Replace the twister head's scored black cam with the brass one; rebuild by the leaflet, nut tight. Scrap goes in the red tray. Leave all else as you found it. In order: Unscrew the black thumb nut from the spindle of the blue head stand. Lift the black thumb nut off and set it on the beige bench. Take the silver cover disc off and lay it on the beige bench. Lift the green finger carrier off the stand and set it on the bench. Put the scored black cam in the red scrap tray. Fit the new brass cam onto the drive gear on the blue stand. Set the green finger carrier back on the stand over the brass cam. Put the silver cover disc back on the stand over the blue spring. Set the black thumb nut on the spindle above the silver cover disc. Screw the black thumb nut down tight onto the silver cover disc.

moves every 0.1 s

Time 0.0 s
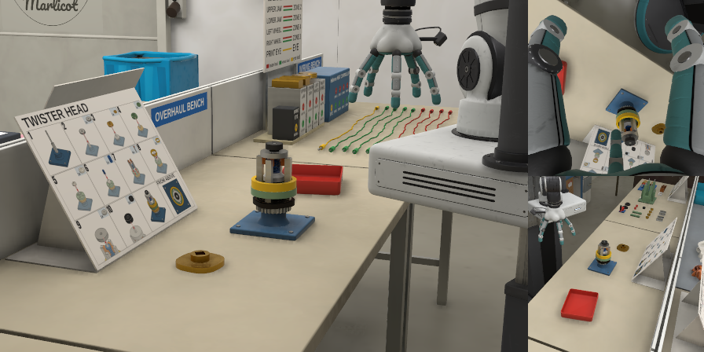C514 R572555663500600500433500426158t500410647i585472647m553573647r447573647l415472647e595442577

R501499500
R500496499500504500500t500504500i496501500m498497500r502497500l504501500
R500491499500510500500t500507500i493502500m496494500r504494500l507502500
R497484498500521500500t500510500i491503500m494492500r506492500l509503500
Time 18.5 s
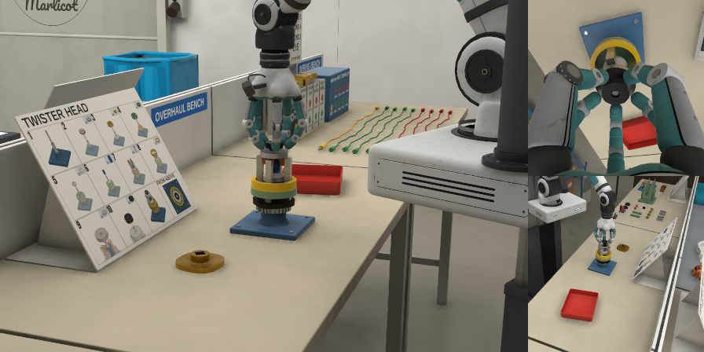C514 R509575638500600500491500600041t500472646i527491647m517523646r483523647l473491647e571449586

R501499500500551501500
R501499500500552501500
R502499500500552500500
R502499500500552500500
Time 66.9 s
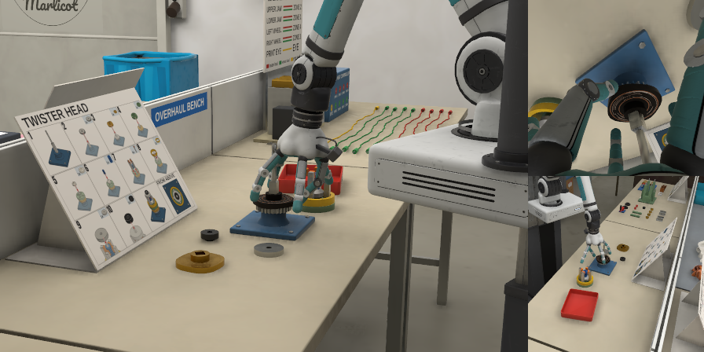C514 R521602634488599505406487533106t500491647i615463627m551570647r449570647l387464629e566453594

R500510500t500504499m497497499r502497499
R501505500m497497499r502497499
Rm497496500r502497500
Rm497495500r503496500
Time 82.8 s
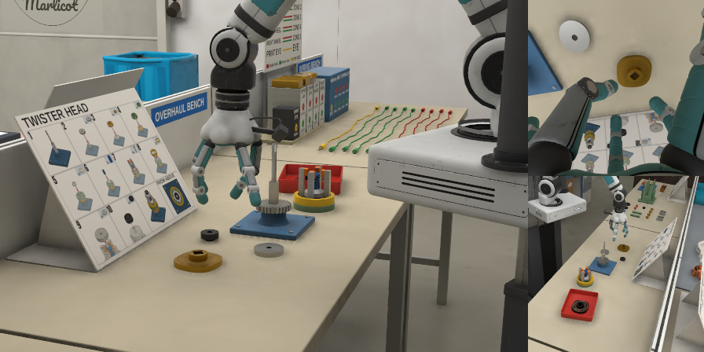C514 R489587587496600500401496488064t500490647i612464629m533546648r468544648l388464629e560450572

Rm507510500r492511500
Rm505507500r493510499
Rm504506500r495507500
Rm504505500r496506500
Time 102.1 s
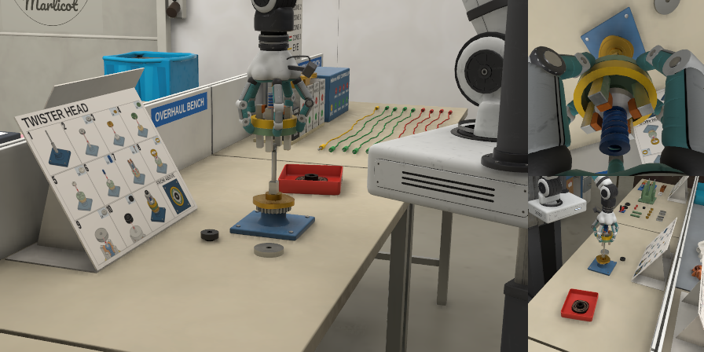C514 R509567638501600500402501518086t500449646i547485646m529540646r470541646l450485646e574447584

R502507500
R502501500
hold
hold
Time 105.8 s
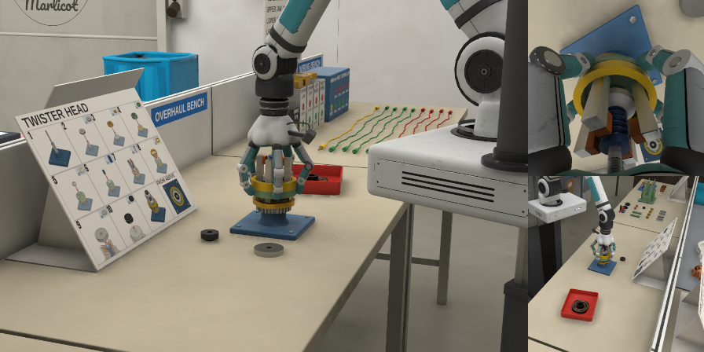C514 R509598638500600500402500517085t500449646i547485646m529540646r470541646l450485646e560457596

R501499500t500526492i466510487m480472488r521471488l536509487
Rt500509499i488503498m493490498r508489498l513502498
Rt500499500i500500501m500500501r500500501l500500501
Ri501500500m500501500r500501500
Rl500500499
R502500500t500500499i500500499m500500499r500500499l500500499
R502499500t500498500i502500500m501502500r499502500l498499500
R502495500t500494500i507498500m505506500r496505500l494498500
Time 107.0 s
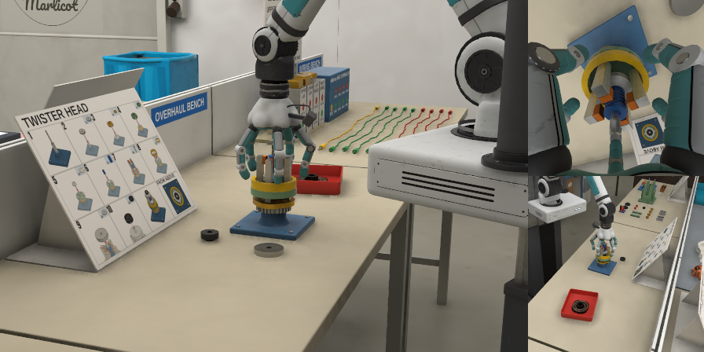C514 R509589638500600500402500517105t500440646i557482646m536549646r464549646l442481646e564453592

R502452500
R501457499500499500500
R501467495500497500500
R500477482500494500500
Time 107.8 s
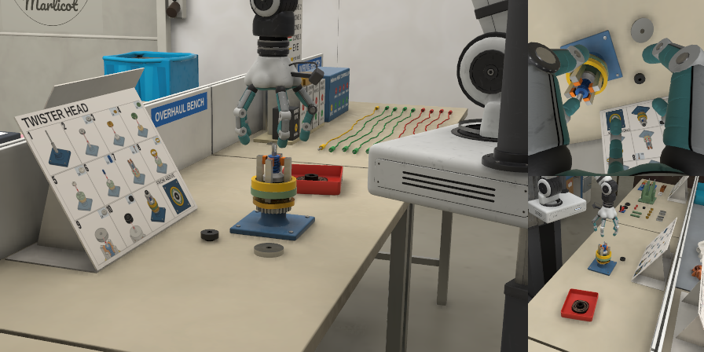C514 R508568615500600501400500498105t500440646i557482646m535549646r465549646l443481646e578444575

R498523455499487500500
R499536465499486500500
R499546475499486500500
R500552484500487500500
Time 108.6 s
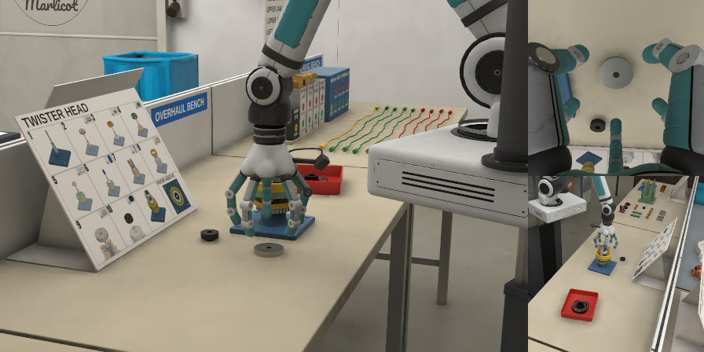C514 R507606599500600500408500462105t500440646i557482646m535549646r465549646l443481646e555454580

R502519499500496500500
R502508500
hold
R501499500500500501500
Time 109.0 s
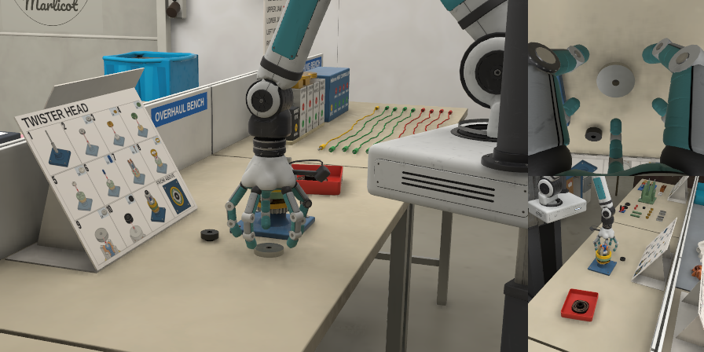C514 R507610599500600500409500460105t500440646i557482646m535549646r465549646l443481646e551457581

hold
hold
R501503501t500502500i498501500m499498500r501498500l502501500
R501507501t500506500i495502500m497495500r503496500l505502500
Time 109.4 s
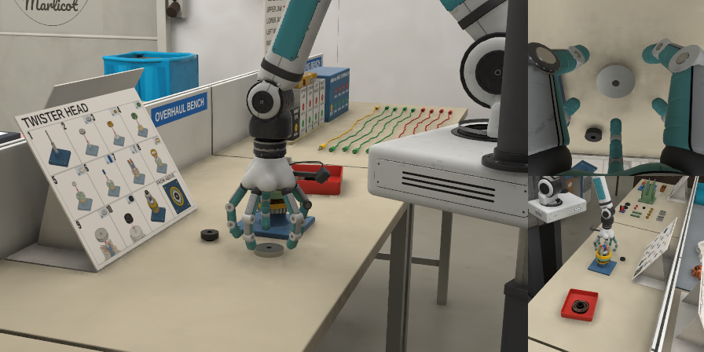C514 R507611599500600500409500459104t500440646i557482646m535549646r465548646l443481646e551457582

R501510500t500509500i492503500m495493500r505493500l508503500
R501511500t500510500i490503500m494491500r507491500l510503500
R501509500t500511500i489503500m493491500r507491500l511503500
R502507500t500503500i495501500m497496500r503496500l505501500
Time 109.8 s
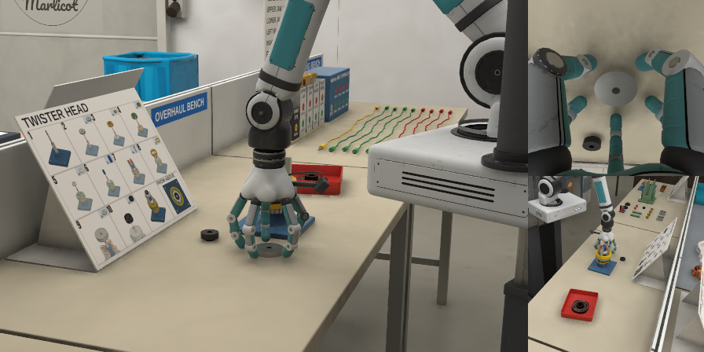C514 R507616599500600500409500460079t500453646i545485647m528539647r472539646l454485647e547460583

Rt500514497i481506495m488484495r511484495l519506495
Rt500501500i499501500m499499500r501499500l501501500
Ri500500501m500500501r500500501l500500501
Rt500497501m503504502r497504502l496499502
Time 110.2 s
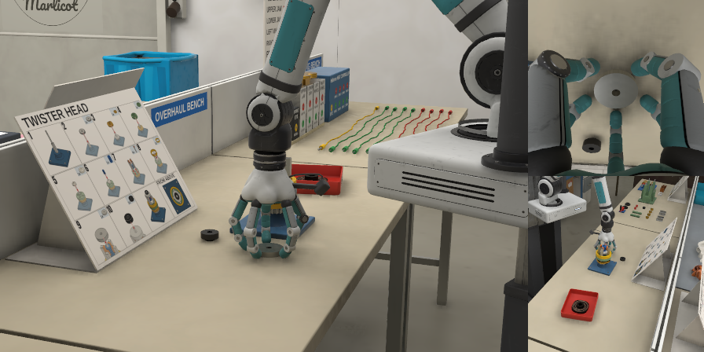C514 R507616599500600500409500460071t500456646i540487646m525535646r475535646l459487646e547461583

R501500500t500501501i499500501m500499501r500500501l501500501
Rt500504500i495501500m497496500r503496500l504501500
Rt500504500l505501500
Rt500505500i495502500m497496500r503496500l505502500
Rt500504500i495502500m497496500r503496500l505502500
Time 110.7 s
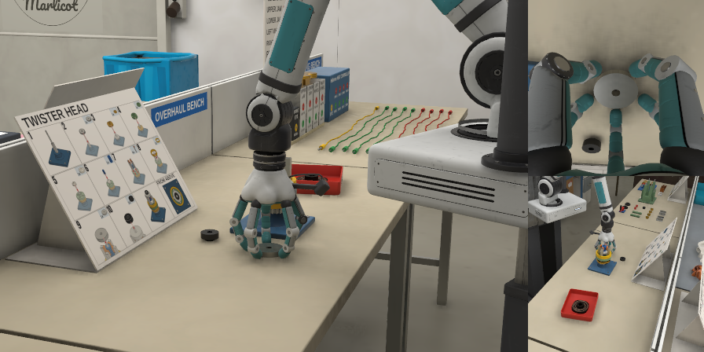C514 R507616599500600500409500460062t500460646i536488647m523531646r477531646l463488647e547461583

Rt500504500i495502500m497496500r503496500l505502500
Rt500504500i495502500m497496500r503496500l505502500
Rt500504500i495502500m497496500r503496500l505501500
Rt500504500i500500499m497496500r501500500l505501500
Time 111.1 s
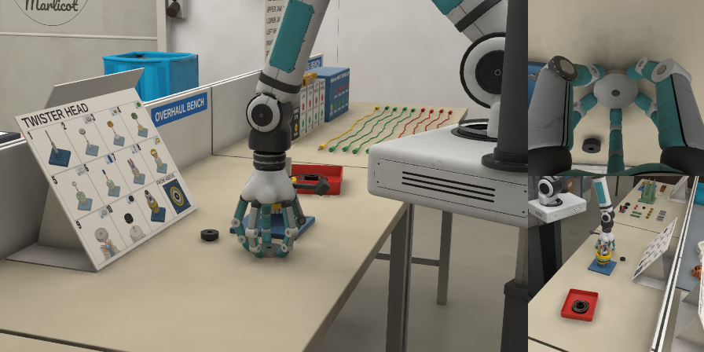C514 R507616599500600500409500460052t500465646i533489647m519527647r480528647l468490647e547461583

Rt500504500i501500500m497496500r500501500l500500499
Rt500502499i495502498m498497498r503496498l504501498
Rt500505498i488504496m494492496r507490496l509503496
Rt500509496i484505494m491488493r510486493l516505494
Rt500510496i484506494m490487494r510486494l516505494
R502498500r510487494
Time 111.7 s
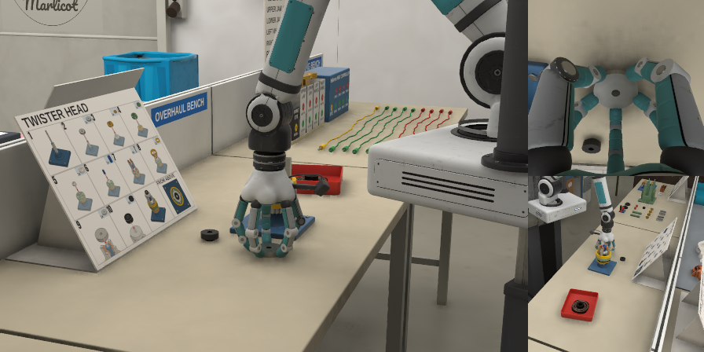C514 R507616599500600500409500460048t500467646i531489646m518525646r481526646l470490646e547461583

R501493500m491488494
R501487500
R501478500500497500500
R502468501500494500500
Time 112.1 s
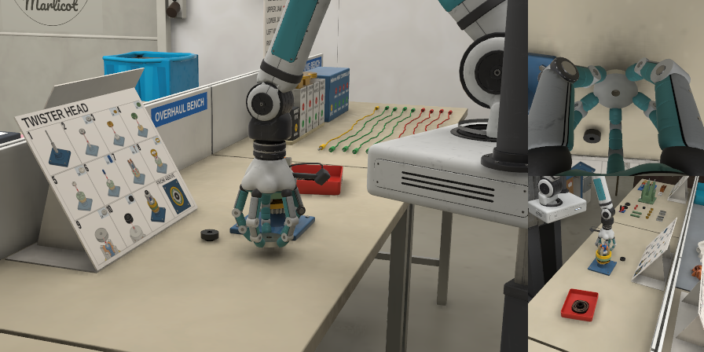C514 R507610599500600500410500457048t500467646i531489646m518525646r481526646l470490646e550458582

R501458502500492500500
R501452504500490500500
R502450507500489500500
R502450510500488500500
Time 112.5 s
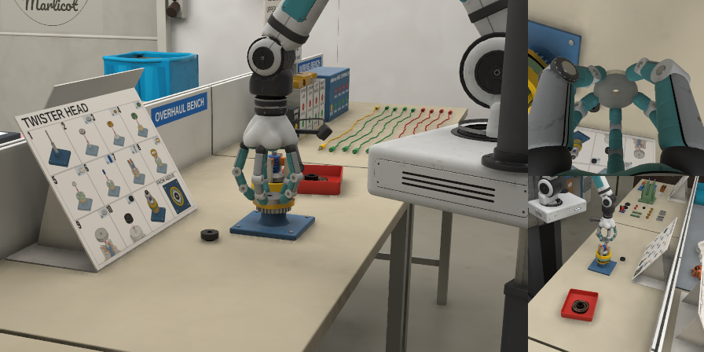C514 R507592601500600500416500445048t500467646i531489646m518525646r481526646l470490646e565449577

R502452515500488500500
R502455521500487500500
R503462530500487499500
R504471538500487499500
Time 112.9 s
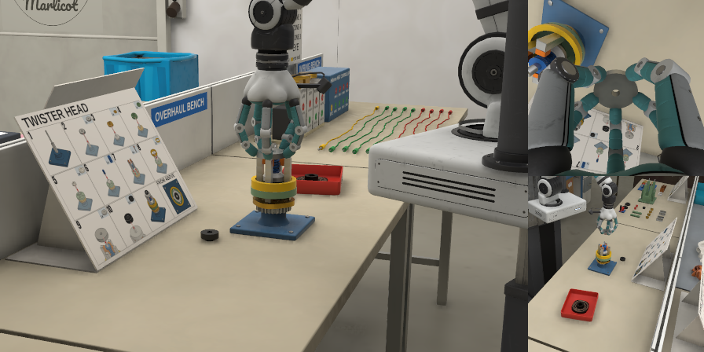C514 R508571612500600500430500428048t500467646i531489646m518525646r481526646l470490646e577444574

R504484544500488500500
R504495548500489500500
R505501546500491500500
R505502539501492500500
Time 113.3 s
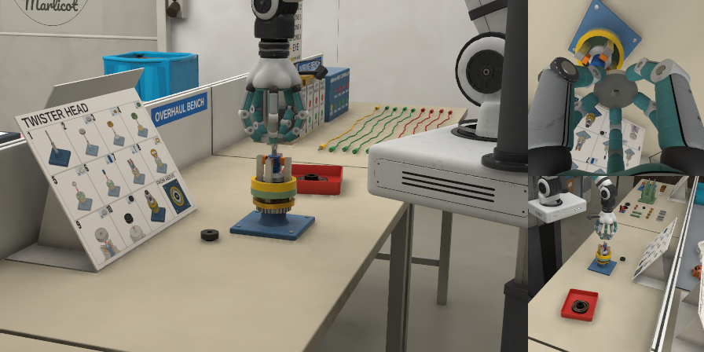C514 R509569632500600499442499418048t500467646i531489646m518525646r481526646l470490646e575446581

R504503527501494500500
R502503515501496500500
R501502506
hold
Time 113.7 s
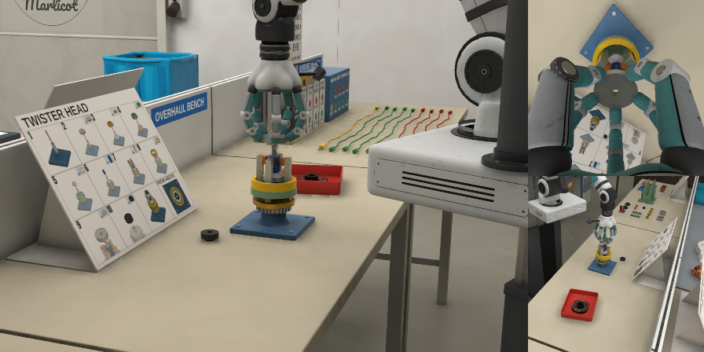C514 R509571638500600500447500415048t500467646i531489646m518525646r481526646l470490646e572448585

Ri485507494m490488493r510488494
hold
R502499500
R502501499
R502503498
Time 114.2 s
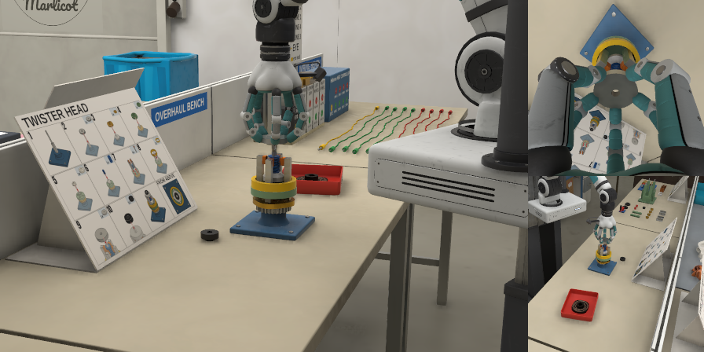C514 R509571638500600500447500415048t500467646i531490646m518525646r480526646l470490646e572448585

R501505499
R501506500500498500500
R501508500500492500500
R501509500500485500500
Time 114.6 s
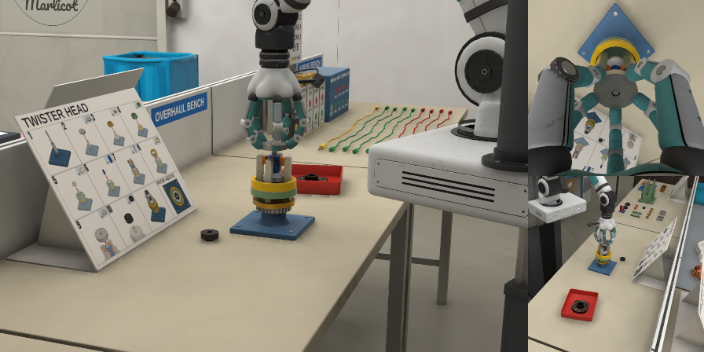C514 R509575637500600500454500411048t500467646i531490646m518525646r480526646l470490646e571449586

R501507500500481500500
R502503499500481500500
R502501499500481501500
R502502499500481501500
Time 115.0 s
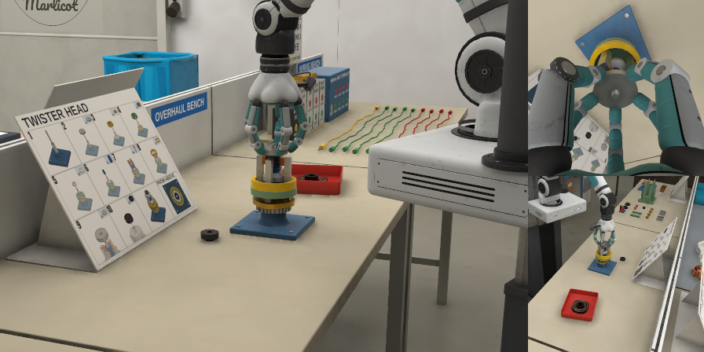C514 R509577637500600500482500402048t500467646i531490646m518525646r480526646l470490646e570449587

R502502500500481500500
R502501501500482500500
R501500500500482500500
R501500500500483500500
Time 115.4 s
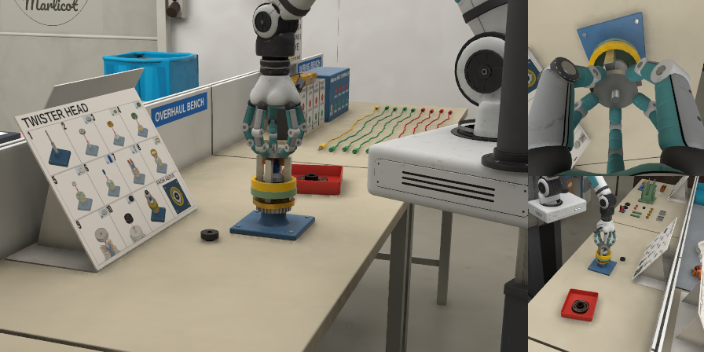C514 R509578637500600500510500400048t500467646i531490646m518525646r480526646l470490646e569450588

R501499500500489500500
hold
Rr511489494l515506494
hold
R501499500t500507498i488505496m493491496r509492496l511504496
Rt500502499i496502499m497497499r503497499l504501499
Rt500499500i501500500m499500500r499500500l500499500
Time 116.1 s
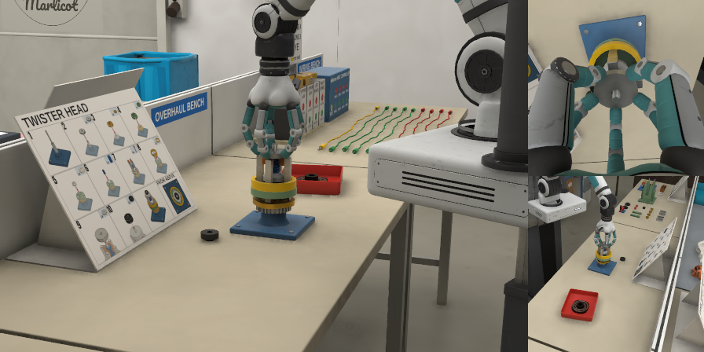C514 R509578637500600500516500401049t500467646i532489647m518526647r481526647l470490646e569450588

Rm500500499l499499500
Rt500499500m500500499r499500500
Rt500499500i501500500m500501500r500501500l499500500
R501498500500499500500t500497500i503499500m501502500r499502500l497499500
R501494500t500493500i507498500m505507500r496506500l493498500
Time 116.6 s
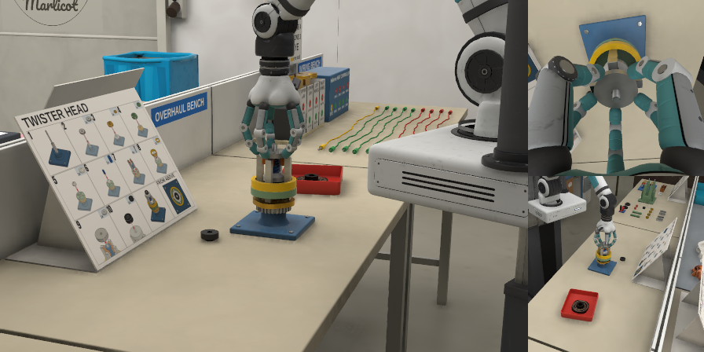C514 R509578638500600500517500401053t500465646i534489647m519527647r479528647l467489647e569450588

R502490499m506507500r496506500l493498500
R501483499500501501500m504505500
R498478498m502502500
R488479491500501500500
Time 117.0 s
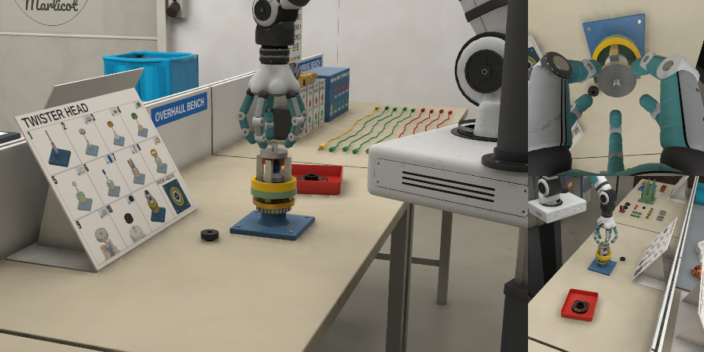C514 R508571637499600500516500401067t500459646i540487647m524534647r475533647l461487647e572448585

R475485483500502499500
R463491477500503500500
R458497473500503500500
R459510473500504500500
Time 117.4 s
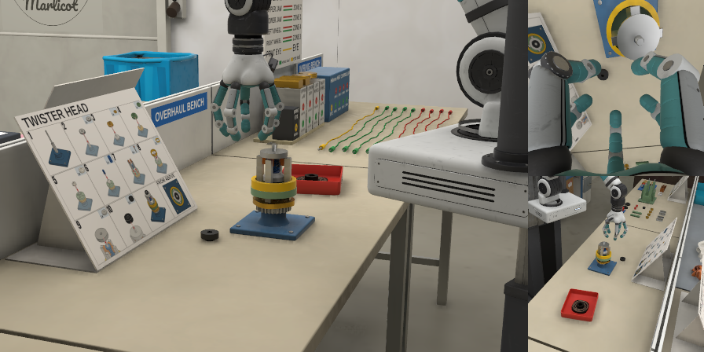C514 R496567629500600500513500401068t500458646i540487647m524534647r475534647l461487647e567449583

R464523476500504501500
R473536482499504501500
R481546487499504501500
R488551492500504501500
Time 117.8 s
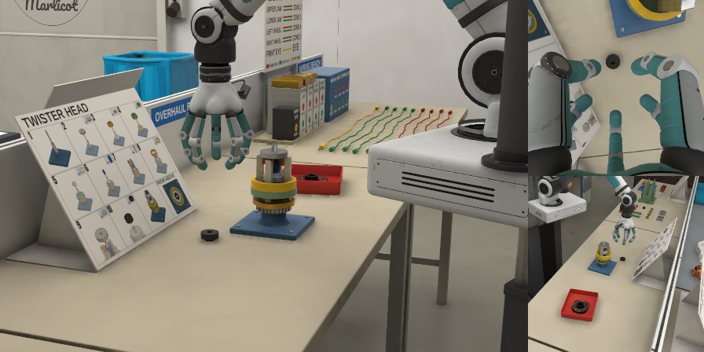C514 R480582619501600500506500400068t500458646i540487647m524534647r475534647l460487647e553457585

R494552494500503501500
R497550497500503501500
R499545498500503501500
R500532499
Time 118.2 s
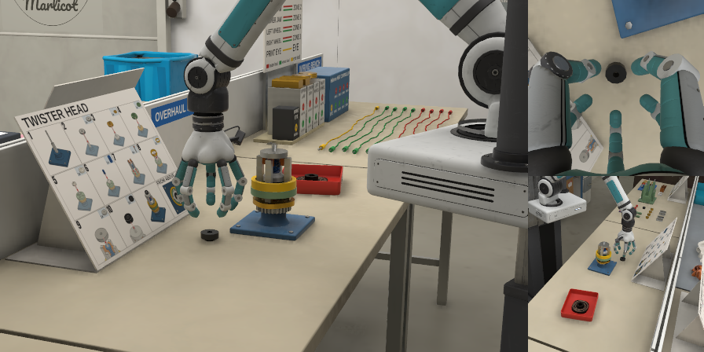C514 R478605617501600500501500400068t500458646i540487647m524534647r475534647l460487647e541467589

R501519500
R502508500
hold
hold
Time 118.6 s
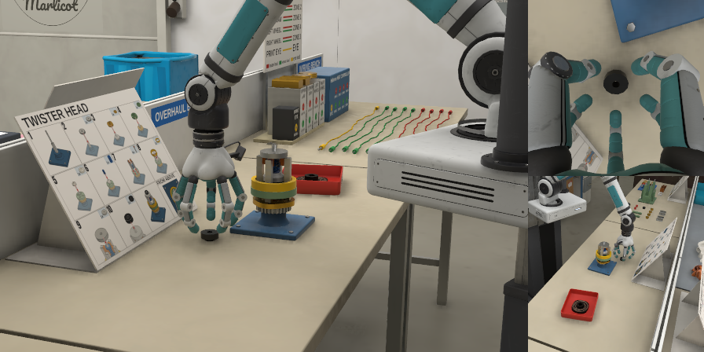C514 R478610617500600500501500400068t500458646i540487647m524534647r475534647l460487647e539470590

hold
R501502500500501500500t500501500i498501500m499499500r502498500l502501500
R501506501t500504500i495502500m497496500r504496500l505502500
R501509501i495502500r504496500
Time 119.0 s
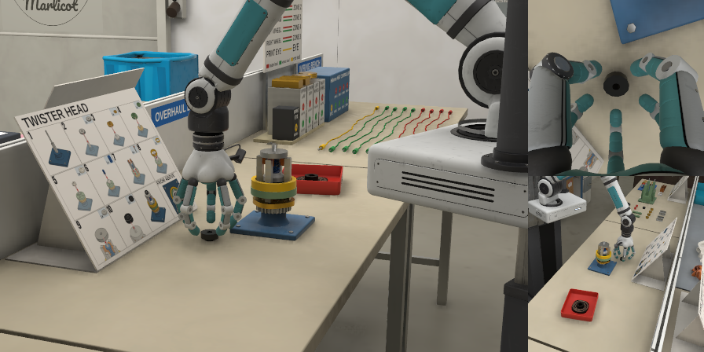C514 R478612617500600500500500400062t500461646i538488647m523532647r477531647l463488647e538471590

R502510500t500504500i495502500m497496500r504495500l505501500
R502508500t500504500i495502500m497496500l505501500
R501506500t500504500i496501500
R501503500t500502500i496501499m498497499r502496499l504501499
